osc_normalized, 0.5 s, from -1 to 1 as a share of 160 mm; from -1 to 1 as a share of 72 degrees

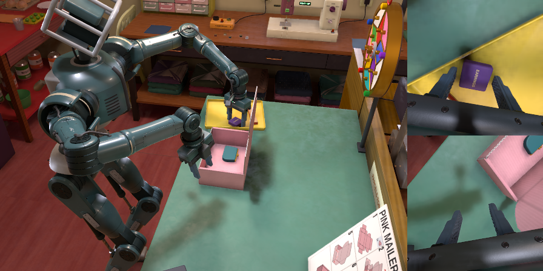R 475 -214 1022, 18 14 -97, 50 84 21, 50. L 527 273 881, 0 2 -100, -84 54 1, 66. Base. Camera 658 -1124 1848, -15 78 -60, 98 19 -1

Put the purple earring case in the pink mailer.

[0.000, 0.000, 0.000, 0.000, 0.000, 0.000, 0.09, 0.000, -0.002, -0.012, 0.000, 0.000, -0.001, -0.09, 0.000, 0.000, 0.000]
